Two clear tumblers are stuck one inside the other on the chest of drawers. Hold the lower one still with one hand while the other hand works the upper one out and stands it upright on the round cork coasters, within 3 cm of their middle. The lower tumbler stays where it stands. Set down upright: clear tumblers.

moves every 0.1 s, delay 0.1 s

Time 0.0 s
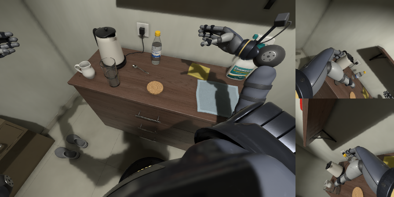C556 R553559364403511521521499598096t515488623i521606624m504606625r487607622l472604602e586618280 L393547331585514551552491415096t515512623i521394624m504394625r487393622l472396602e388600239

hold
R493501500500500498500 L503505502
R482503501499500495500 L507513506500500501500
R468506502498500493500 L512523511
R456508503498499490500 L516530514500500502500
R450508503498499489500 L519534516
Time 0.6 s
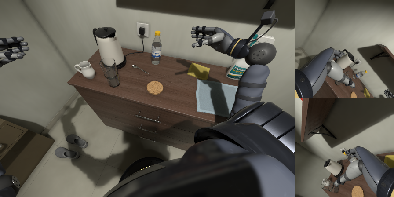C556 R543561364404519520521499598096t515488623i521606624m504606625r487607622l472604602e587617281 L397554334585515551552492415096t515512623i521394624m504394625r487393622l472396602e391603238

R449507503498499489500 L520535517501499502500
R449507503498500489500 L520535518501499502500
R449507503498500489500 L520534518500500502500
R449507502498499489500e490488536 L520534518500500502500
R448507502498499489500e484487539 L520535517500499502500
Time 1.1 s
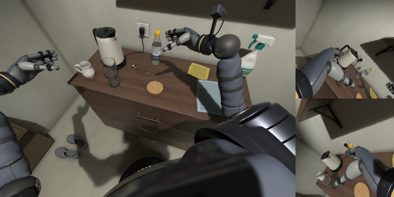C556 R515566366410539518519499598096t515488623i521606624m504606625r487607622l472604602e588612292 L407573344584518551553495415096t515512623i521394624m504394625r487393622l472396602e401612238

R448508503498499488500e478486540 L520535517500499502500
R448508503498499488500 L520535517500500502500
R448509503498499489500 L519535517501500502500
R448510503498500489500 L518536516e508505497
R449511503497500489500 L517537515500499502500e502503495
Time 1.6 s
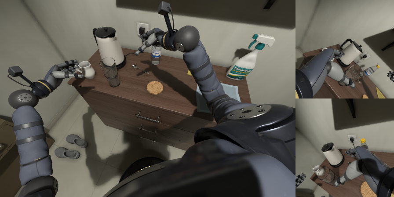C556 R488571368420558515518499598096t515488623i521606624m504606625r487607622l472604602e574605313 L418592353583521552553498415096t515512623i521394624m504394625r487393622l472396602e411618238

R449512502498499489500 L516538513e498502495
R454514502498499489500 L514535510500500502500e502502498
R464514503498499489500 L510529507500500502500e506503499
R476512502498499492500 L507521505500499502500
R485509501499500495500 L504515503
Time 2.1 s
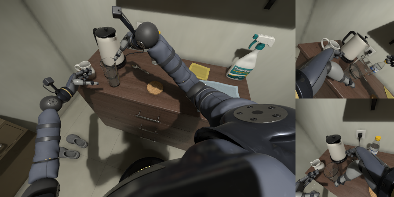C556 R465579370433574511516500599096t515488623i521606624m504606625r487607622l472604602e552600325 L426611359582523552554499416096t515512623i521394624m504394625r487393622l472396602e413619236

R493506500500500497500 L502508501
R497502500
hold
hold
R500502500 L501500501
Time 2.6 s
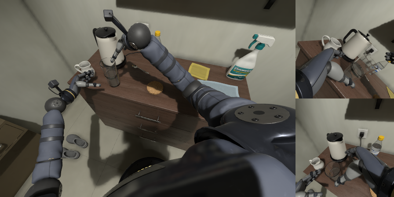C556 R462581370436576511516500599096t515488623i521606624m504606625r487607622l472604602e547599326 L426614360582524553554500416096t515512623i521394624m504394625r487393622l472396602e414620236

R494510501 L509505506e496497503
R488520503 L519510512e492494506
R481528504 L526514518e496493512
R477532504 L531514521e500492517
R477530504 L532512521e500491519
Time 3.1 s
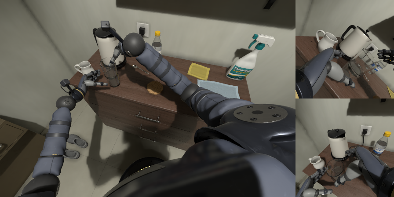C556 R456591371436576511516500599096t515488623i521606624m504606625r487607622l472604602e546602324 L435618366582524553554500416096t515512623i521394624m504394625r487393622l472396602e412618239

R479525503 L528509518e504493518
R482520502 L523506514
R486516502 L518505511
R491511501 L513504508
R495507500 L508502505
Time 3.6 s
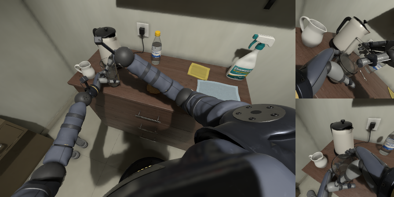C556 R446602373436576511516500599096t515488623i521606624m504606625r487607622l472604602e540605320 L448623374582524553554500416096t515512623i521394624m504394625r487393622l472396602e416615248

R497504500
L500500501
hold
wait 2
Rt501501500 Lt500494502i500504501m500508500r500507500l500505503
Lt496483501i500503501m500523500r500516502l500515507
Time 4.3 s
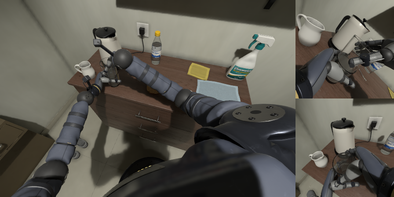C556 R445604373436576511516500599096t515487623i521606624m504606625r487607622l472604602e539606319 L449623375581524553554500416096t515512623i521394624m504394625r487393622l472396602e417615249

Lt490483500m500525500r500519502l500514506
Lt484486498m500521500r500517500
Rt499499500 Lt483493497i500502501r500512498l501505501
Lt489495498i500504501m500511499
Lt500496500m500513498r500505499
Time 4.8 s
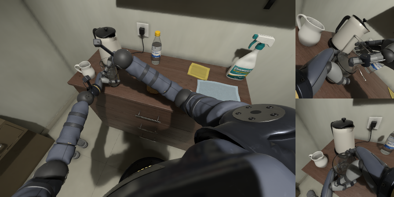C556 R445604373436576511516500599096t516488623i521606624m504606625r487607622l472604602e539606319 L449623375581524553555500416075t501497623i521396625m504418626r487416622l472411609e418615249

Lt512496502i499502500m500511498r500507499l500501500
Rt501502501 Lt521496503m500508499r500508499
Lt527496502i499499499r500508499
L501500499
hold
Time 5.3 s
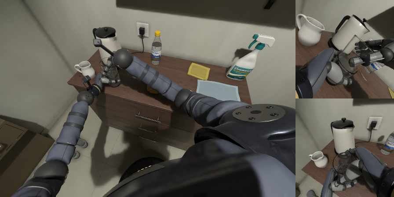C556 R445604373436576511516500599096t515488623i521606624m504606625r487607622l472604602e539606319 L449623375581524553554500416074t514501624i520401626m504422626r487421621l473413609e418615249

Rt500503501m500496500r500496500l500497502 Lt485491500i500502501r500496501
Rt500509501m500495500r500495500 Lt474490498r500493501
Rm500495500r500495500l500497502 Li500501500r500491501
Rt500502500m500495500r500495500l500496502 Lt490492499r500496500
Rm500495500r500495500 Lt504494501m500508498r500502499
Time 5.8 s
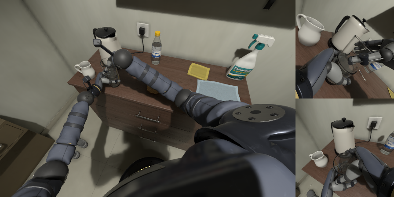C556 R445604373436576511516500599095t515494624i521606624m504602625r488602622l472601604e539606320 L449623375582524553554500416071t503498623i520402626m504421627r487415622l472413609e418615249

Rt500497500m500495500r500495500l500497502 Lt509495501r500505499
Rm500495500r500495500
Rm500495500r500495500l500498501
Rm500495500r500495500l501495502
Rm500495500r500495500l500495502
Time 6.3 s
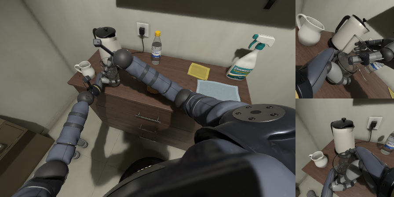C556 R445604373436576511516500599093t515492624i521606624m504594625r488594622l472596607e539606319 L449623375581524553554500416070t507496623i520402626m504421627r487417621l472413609e418615249

Rm500495500r500495500
Rm500495500r500495500l500496501
Rm500495500r500495500l500493501
Rm500499500r500495500
Rt500525503i500488503m500495499r500505500l500505499
